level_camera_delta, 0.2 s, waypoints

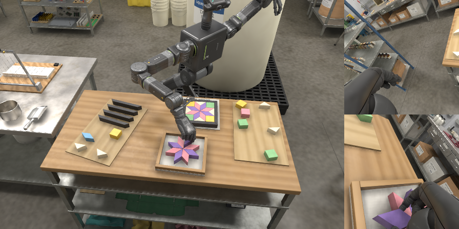R 77 1031 908, 0 100 0, 60 0 -80, 18, tips 15 25 124, 15 69 125, 6 45 62, -10 42 56, -22 42 51. L 585 649 1615, 0 100 0, -67 0 74, 96, tips 15 12 123, 21 -106 124, 4 -106 125, -13 -107 122, -28 -104 102. Base. Camera 1100, -1 69 73, 100 1 0

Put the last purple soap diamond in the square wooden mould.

R496503494500500500484t500510498i502489497m500500500r500499501l500500500 L500500500 B500500500
